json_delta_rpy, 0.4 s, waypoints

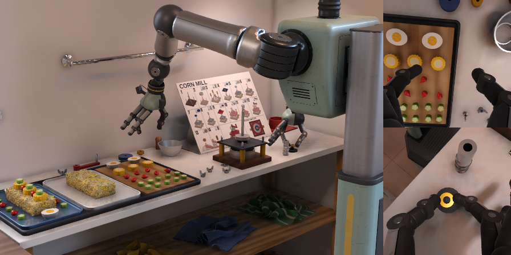R 435 -412 32, -34 49 -80, 80 61 3, 17, tips 0 -19 145, 23 89 139, 0 16 147, -23 89 140. L 695 125 155, 27 -3 -96, -11 -99 0, 73, tips 0 46 145, 23 -102 129, 0 -45 146, -23 -103 129. Base. Camera -925 1640 748, 66 -71 -26, -73 -68 0

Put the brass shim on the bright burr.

{"right": {"position": {"x": 6.1, "y": 19.1, "z": 82.3}, "rotation": {"roll": 0.0, "pitch": 0.0, "yaw": 0.1}, "grip": 0.01, "thumb": {"thumb_x": 0.0, "thumb_y": 4.2, "thumb_z": -1.2}, "index": {"index_x": 0.0, "index_y": -0.1, "index_z": 0.1}, "middle": {"middle_x": 0.0, "middle_y": -6.8, "middle_z": -2.1}, "ring": {"ring_x": 0.0, "ring_y": 3.9, "ring_z": -3.1}}, "left": {"position": {"x": -0.1, "y": 0.0, "z": 0.1}, "index": {"index_x": 0.0, "index_y": 0.1, "index_z": 0.3}, "middle": {"middle_x": 0.0, "middle_y": 0.5, "middle_z": -0.1}, "ring": {"ring_x": 0.0, "ring_y": -0.1, "ring_z": -0.1}}}
